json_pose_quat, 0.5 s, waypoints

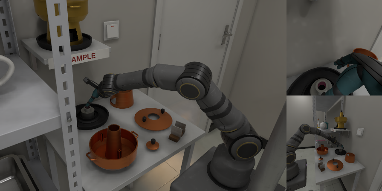R 644 169 900, 49 34 -80, 54 -84 -2, 81, tips 13 -9 104, 18 88 105, 4 87 106. Base. Camera -100 656 1427, 59 -64 -49, -71 -70 7
{"arm": {"position": [0.644, 0.169, 0.900], "rotation": [0.099, -0.912, -0.265, -0.297], "gripper": 0.081, "thumb": [0.013, -0.009, 0.104], "index": [0.018, 0.088, 0.105], "middle": [0.004, 0.087, 0.106]}, "base": [0.000, 0.000, 0.000]}

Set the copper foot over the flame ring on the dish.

{"arm": {"position": [0.620, 0.108, 0.926], "rotation": [0.093, -0.938, -0.107, -0.316], "gripper": 0.040, "thumb": [0.013, 0.015, 0.105], "index": [0.017, 0.065, 0.106], "middle": [0.004, 0.064, 0.105]}}
